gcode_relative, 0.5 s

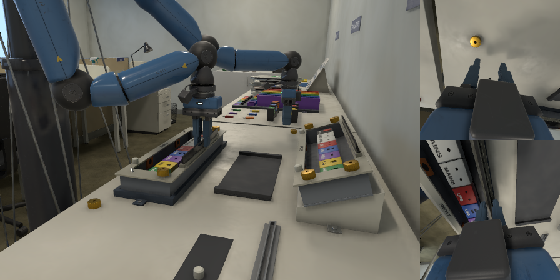R 410 -3 877, 0 0 -100, 100 -1 0, 16. L 608 447 858, 0 0 -100, 11 -99 0, 44. Base. Camera 664 -804 1118, -27 92 -27, 96 28 2

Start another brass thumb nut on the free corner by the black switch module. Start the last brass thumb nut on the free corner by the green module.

T1 G91 G1 X-7.2 Y-27.8 Z19.4 A0.5 B-0.9 C2.4 S43.6
